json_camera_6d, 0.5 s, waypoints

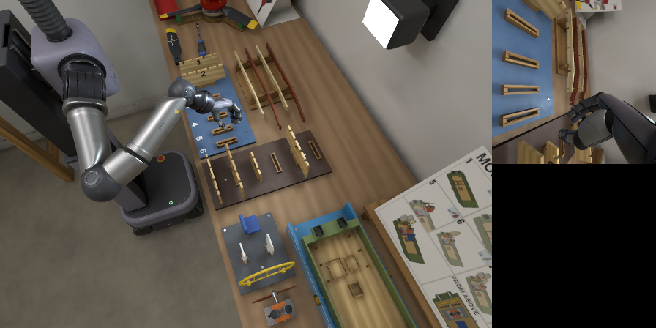R -53 -126 892, 31 70 65, 68 -64 36, 21, tips 13 23 104, 18 57 105, 4 56 105, -10 57 102. Base. Camera 843, -4 -47 -88
{"arm": {"position": [-0.053, -0.126, 0.892], "rotation": [-0.665, -0.327, 0.671, 0.681, -0.636, 0.364], "gripper": 0.021, "thumb": [0.013, 0.023, 0.104], "index": [0.018, 0.057, 0.105], "middle": [0.004, 0.056, 0.105], "ring": [-0.010, 0.057, 0.102]}, "base": [0.000, 0.000, 0.000]}

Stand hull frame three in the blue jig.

{"arm": {"position": [-0.044, -0.020, 0.847], "rotation": [-0.333, -0.569, 0.752, 0.932, -0.320, 0.171], "gripper": 0.021, "thumb": [0.013, 0.023, 0.104], "index": [0.018, 0.057, 0.105], "middle": [0.004, 0.057, 0.105], "ring": [-0.010, 0.057, 0.102]}, "base": [0.000, 0.000, 0.000]}
